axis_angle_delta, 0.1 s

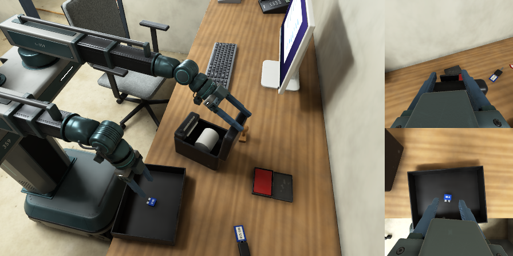R 615 -217 135, 29 -2 -96, -8 -100 0, 46. L 879 22 249, 84 -24 -48, -28 -96 0, 58. Camera 842 -530 864, -15 61 -78, 97 23 -1

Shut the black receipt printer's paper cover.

right position: 0.0 0.0 0.1; rotation: 0.28 0.96 -0.02 0.1
left position: 0.0 0.0 -0.1; rotation: -0.24 -0.77 -0.59 0.1; gripper: 5.3
